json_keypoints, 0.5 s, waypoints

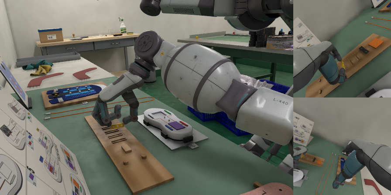R 654 -172 439, 0 0 -100, 100 0 0, 119, tips 21 -14 152, 30 130 154, 6 130 155. L 737 103 44, 2 1 -100, -100 -3 -2, 18, tips 24 -31 134, 25 -84 136, 9 -55 84. Camera 795 776 351, -21 -92 -32, -97 24 -7
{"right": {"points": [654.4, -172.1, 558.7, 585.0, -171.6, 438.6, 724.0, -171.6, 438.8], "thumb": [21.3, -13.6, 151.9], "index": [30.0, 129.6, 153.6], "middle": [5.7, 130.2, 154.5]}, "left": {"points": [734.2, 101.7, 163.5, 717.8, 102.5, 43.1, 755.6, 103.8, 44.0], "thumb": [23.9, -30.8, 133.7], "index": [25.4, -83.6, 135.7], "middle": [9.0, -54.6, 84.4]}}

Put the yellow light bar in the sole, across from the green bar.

{"right": {"points": [654.0, -171.8, 558.9, 584.7, -171.3, 438.9, 723.7, -171.4, 439.0]}, "left": {"points": [691.5, 83.8, 179.7, 683.7, 88.5, 59.5, 704.0, 77.4, 60.0], "thumb": [24.8, -40.8, 130.9], "index": [26.5, -73.4, 132.0], "middle": [9.0, -55.7, 80.4]}}
